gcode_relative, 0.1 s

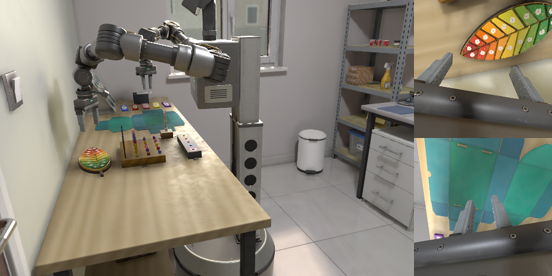R 365 -409 213, 0 0 -100, 83 56 0, 29. L 595 95 147, 0 0 -100, 31 95 0, 100. Base. Camera 262 1428 515, -12 -94 -33, -99 14 -3

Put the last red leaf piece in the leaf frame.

T2 G91 G1 X0.1 Y0.9 Z0.2 A0.1 B-0.1 C0.5 S99.2
